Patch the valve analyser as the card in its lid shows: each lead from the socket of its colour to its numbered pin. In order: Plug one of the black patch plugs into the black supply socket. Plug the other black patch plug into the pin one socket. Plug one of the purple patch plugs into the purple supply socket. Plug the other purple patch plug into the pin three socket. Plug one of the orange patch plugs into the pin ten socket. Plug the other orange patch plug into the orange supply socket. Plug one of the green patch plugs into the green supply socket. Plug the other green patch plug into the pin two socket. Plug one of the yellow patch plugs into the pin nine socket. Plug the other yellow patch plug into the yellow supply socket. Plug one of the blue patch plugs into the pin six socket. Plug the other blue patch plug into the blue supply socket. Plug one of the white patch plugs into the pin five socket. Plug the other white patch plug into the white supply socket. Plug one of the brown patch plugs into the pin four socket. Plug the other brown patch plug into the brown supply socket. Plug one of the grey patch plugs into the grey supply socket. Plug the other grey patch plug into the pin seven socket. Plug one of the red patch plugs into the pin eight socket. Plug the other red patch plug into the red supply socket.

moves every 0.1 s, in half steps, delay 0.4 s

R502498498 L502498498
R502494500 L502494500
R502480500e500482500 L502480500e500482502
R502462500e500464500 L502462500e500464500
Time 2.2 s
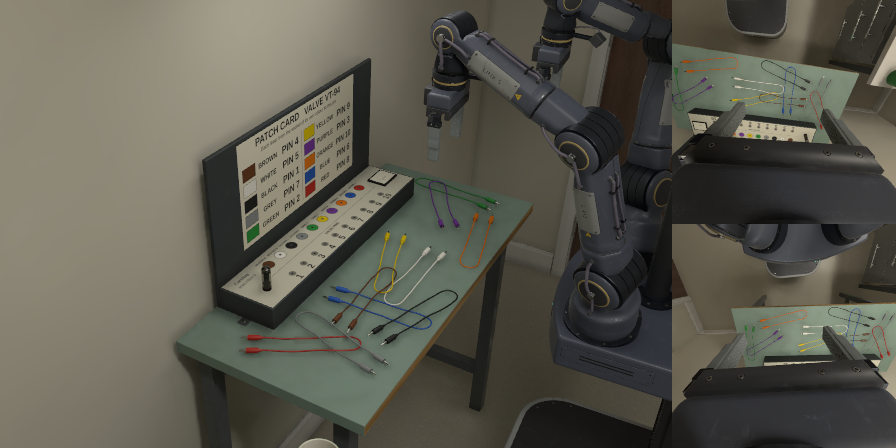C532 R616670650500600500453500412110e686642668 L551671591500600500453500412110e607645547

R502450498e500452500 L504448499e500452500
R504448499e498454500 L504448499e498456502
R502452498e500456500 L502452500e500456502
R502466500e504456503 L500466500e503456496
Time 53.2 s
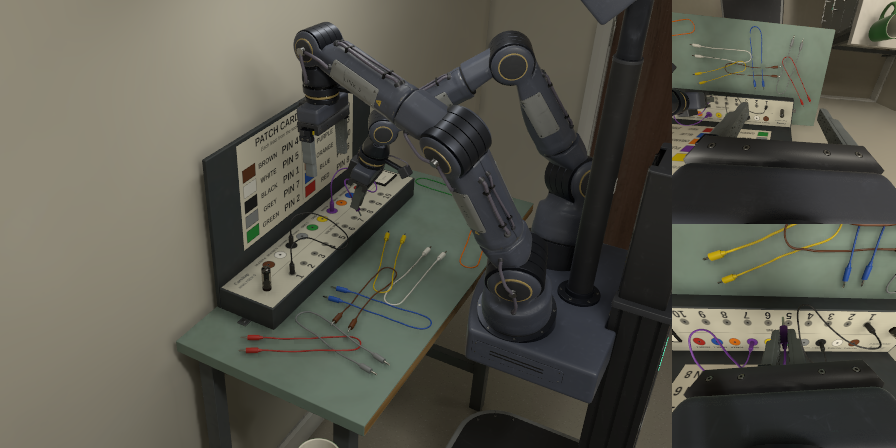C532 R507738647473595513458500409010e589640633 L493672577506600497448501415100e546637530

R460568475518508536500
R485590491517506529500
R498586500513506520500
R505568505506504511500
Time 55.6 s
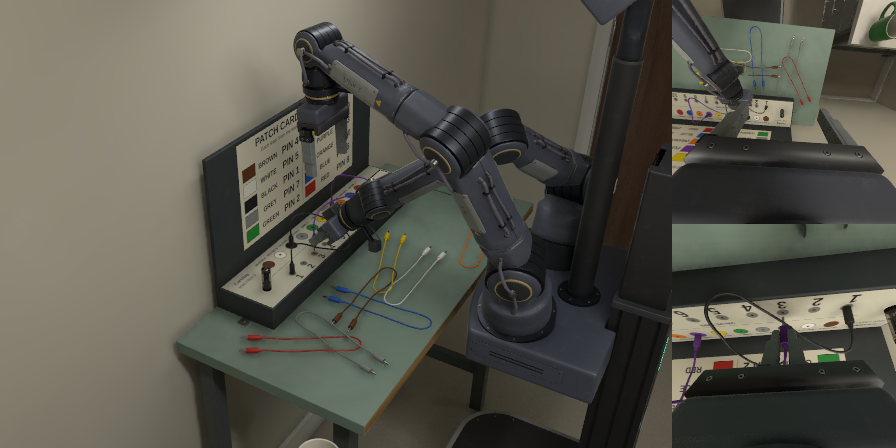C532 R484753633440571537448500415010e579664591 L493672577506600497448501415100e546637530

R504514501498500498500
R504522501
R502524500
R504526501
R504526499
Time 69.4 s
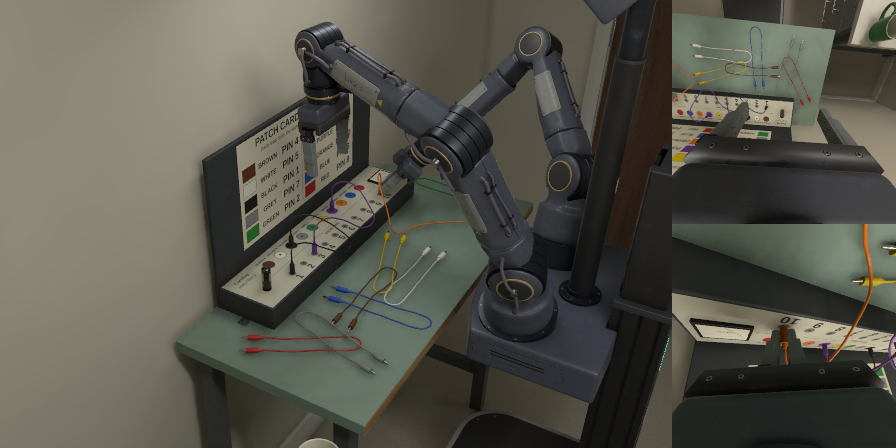C532 R529759704433574505494501400010e620658697 L493672577506600497448501415100e546636530

hold
R502500498500500498514
hold
hold
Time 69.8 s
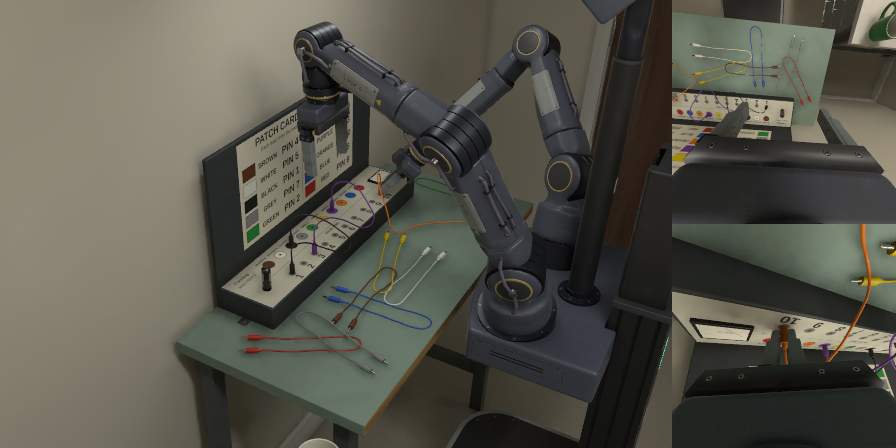C532 R528759704435576504494500400010e619656696 L493672577506600497448501415100e546637530

hold
hold
R500496500
R506490499
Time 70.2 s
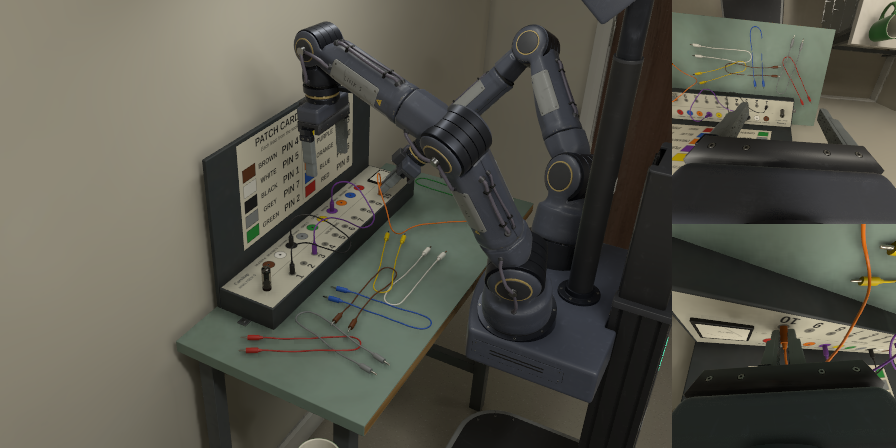C532 R529759704435576504494500400015e619656695 L493672577506600497448501415100e546636530

R516480499
R531464497500500498500
R543446495
R552432493499498492508
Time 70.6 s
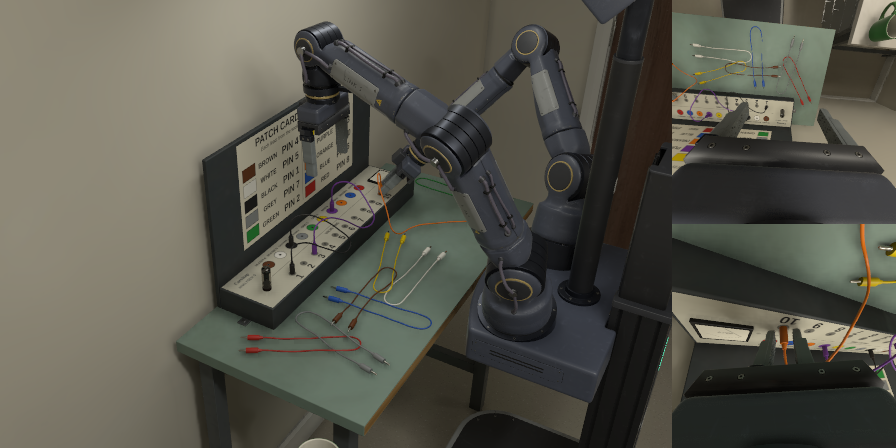C532 R529759704435576504494500400024e618656695 L493672577506600497448501415100e546636530

R560430492499498484500
R563428487497496471500
R572428482496494455500
R585434480498494441500
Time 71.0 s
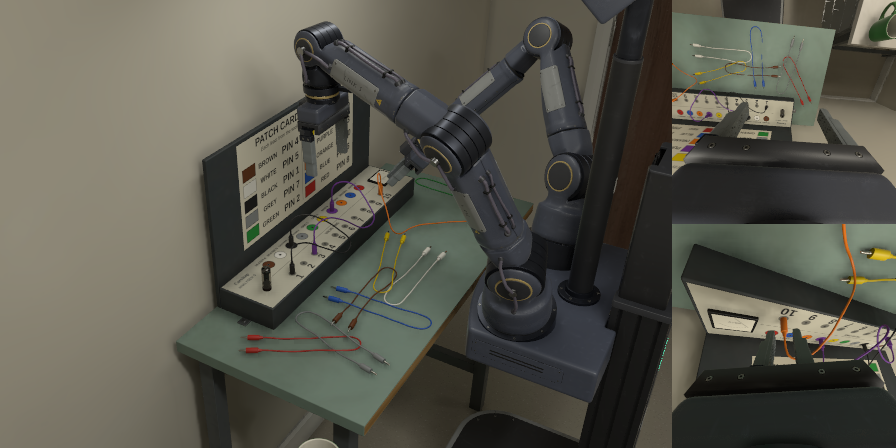C532 R535750704436577504494500400024e624649690 L493672577506600497448501415100e546636530

R597452480499494435500
R605472480501494435500
R609490479501494435500
R605510478501492435500
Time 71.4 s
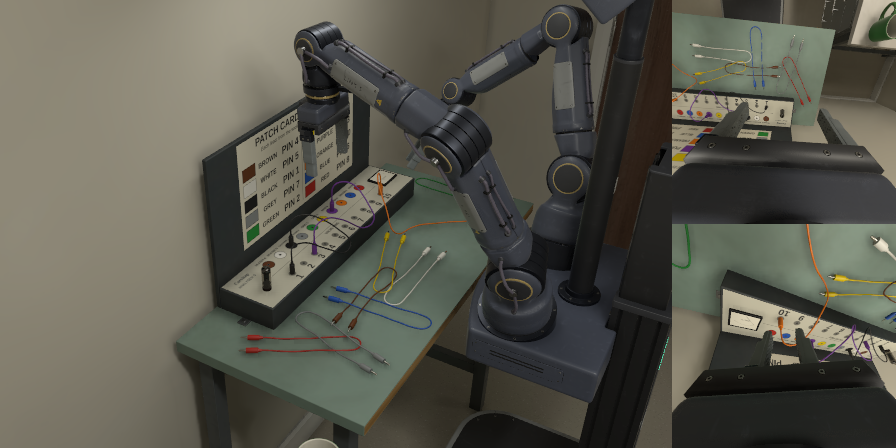C532 R548736701456590500497499400032e628636673 L493672577506600497448501415100e546636530

R599530479501492435500
R587554481501492435500
R572574482503492436500
R566588485505492436500
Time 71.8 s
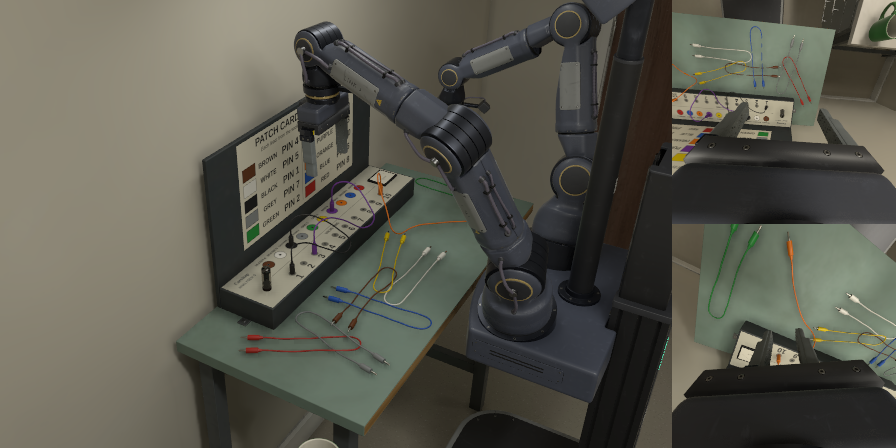C532 R569731696498600500501500400032e630632665 L493672577506600497448501415100e546636530

R559588486505492438500
R551588489504494444500
R536584492504496454500
R521572496504496468500
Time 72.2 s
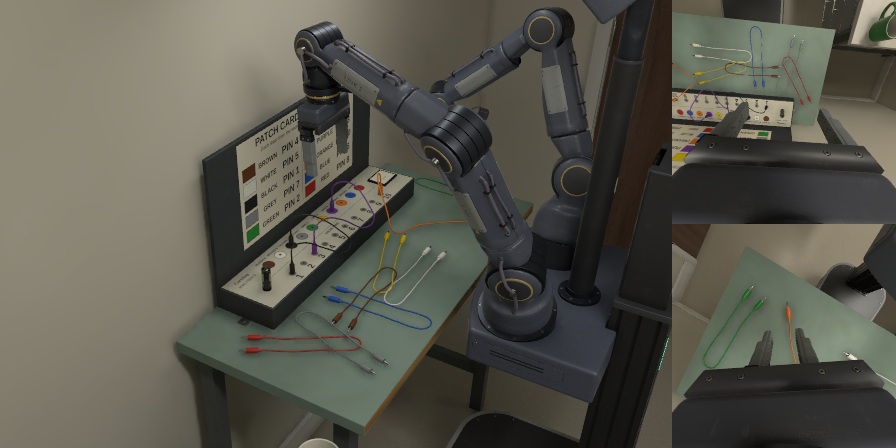C532 R586743693541591502507500400032e616635667 L493672577506600497448501415100e546636530

R511552498503496480500
R504532499502498490500
hold
hold
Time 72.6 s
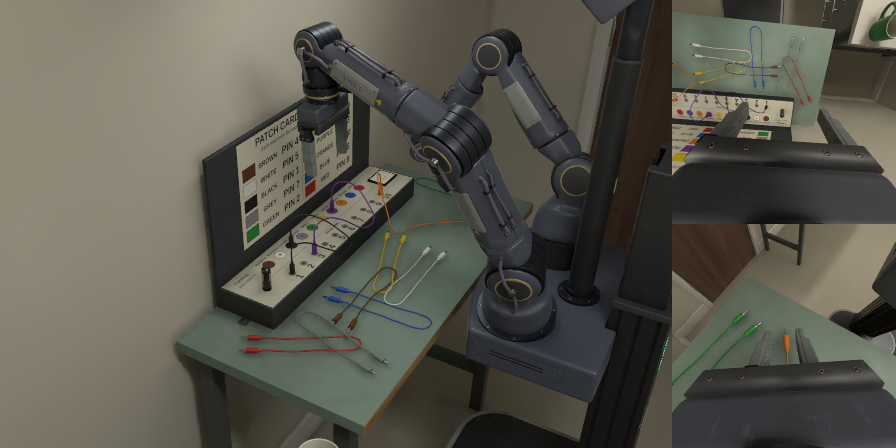C532 R594761691571570507510500401032e590650670 L493672577506600497448501415100e546636530

hold
R500500498
R500502498500500500492
R500508500
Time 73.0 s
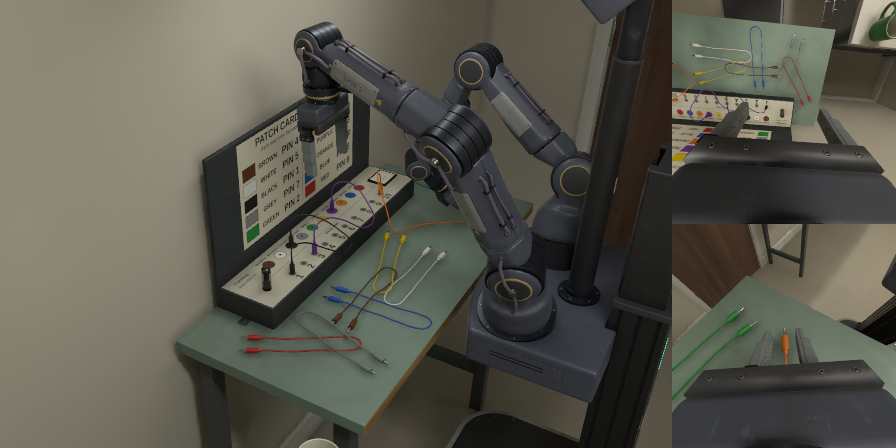C532 R595767691576564509512500401032e581658671 L493672577506600497448501415100e546636530

R502516500
R502528500
R502534500
R502532500
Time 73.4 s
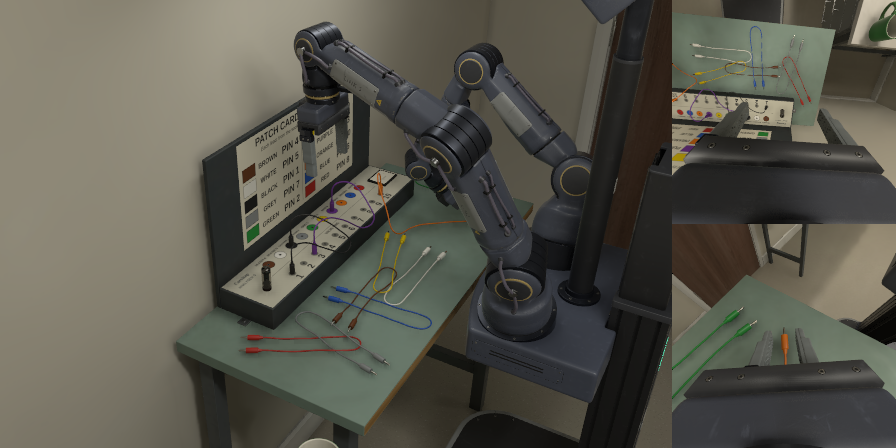C532 R595767691576565509512500401032e581658671 L493672577506600497448501415100e546636530

R502524500
R500514500
R500506498500502500476
hold
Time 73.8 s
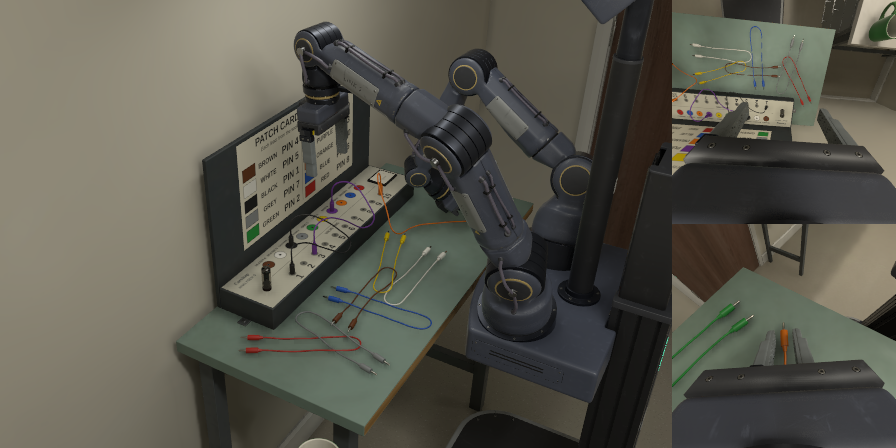C532 R595773691576564509512500401024e578662672 L493672577506600497448501415100e546636530

hold
hold
hold
hold
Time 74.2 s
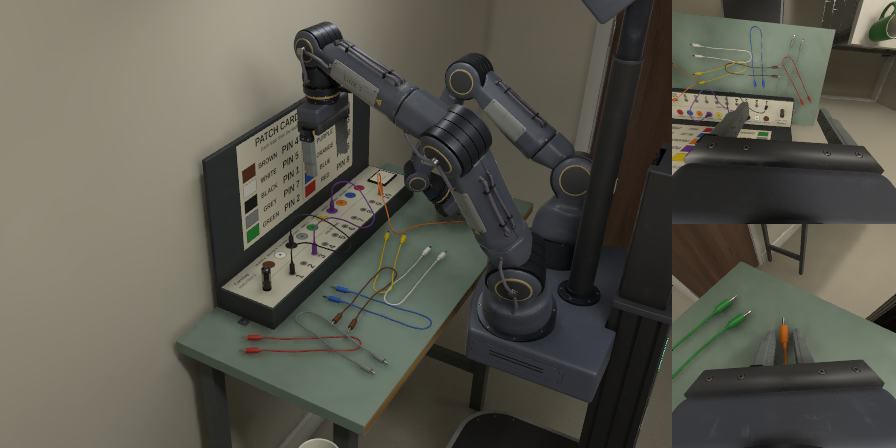C532 R595776691576564508511500401024e576665673 L493672577506600497448501415100e546636530

R502498500
R502484498499502504500
R500464500500504510500
R484438499498508522500
R464420500498512532500
R431418500499516538500
